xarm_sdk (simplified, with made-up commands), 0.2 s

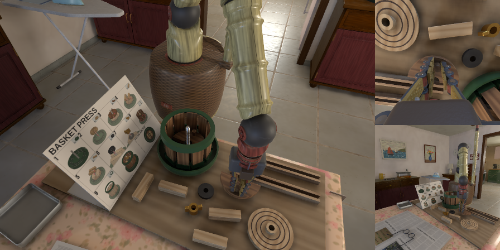R 455 464 860, -2 -2 -100, 37 -93 1, 15. Base. Camera 852 516 1519, -60 -36 -71, -52 86 0
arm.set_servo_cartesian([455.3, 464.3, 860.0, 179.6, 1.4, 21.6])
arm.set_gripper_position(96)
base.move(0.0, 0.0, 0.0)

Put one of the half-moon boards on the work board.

arm.set_servo_cartesian([455.6, 462.6, 838.0, 179.9, 1.1, 21.7])
arm.set_gripper_position(54)
base.move(0.2, -0.1, 0.0)
